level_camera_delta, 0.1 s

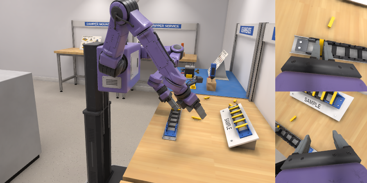R 272 375 908, 57 76 29, 45 0 -89, 75. L 246 489 1242, 65 74 -17, -25 -1 -97, 14. Base. Camera 537, 1 30 95, 100 -2 0

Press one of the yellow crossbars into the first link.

R501501499500500500500 L501506500500500501486 B500500500
